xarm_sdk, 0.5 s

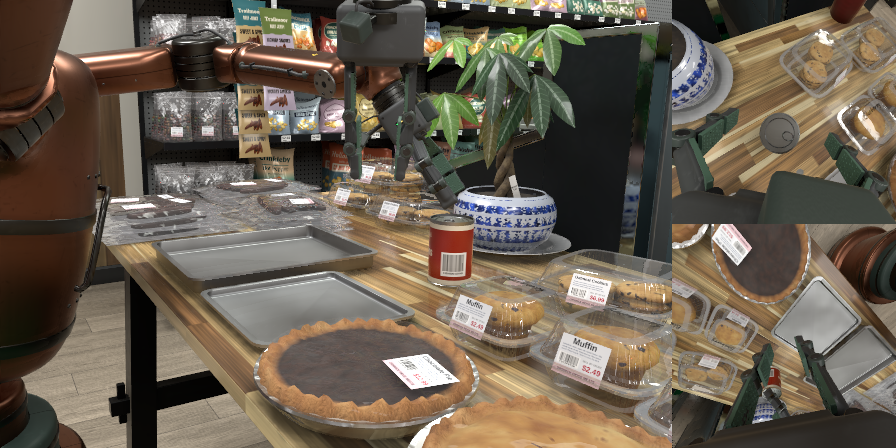R 498 -448 236, 12 19 -97, -80 60 2, 40. L 753 -297 146, 41 -41 -82, -71 -71 0, 138. Camera 79 -1080 319, 48 85 -21, 87 -49 1
right.set_servo_cartesian([497.9, -448.3, 236.1, 179.1, 13.0, -126.9])
right.set_gripper_position(248)
left.set_servo_cartesian([753.5, -296.6, 146.2, 179.9, -35.0, -44.9])
left.set_gripper_position(850)

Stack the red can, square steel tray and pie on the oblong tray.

right.set_servo_cartesian([508.0, -457.0, 203.9, 180.2, 0.1, -99.3])
left.set_servo_cartesian([753.7, -296.8, 145.8, 179.9, -34.9, -44.9])
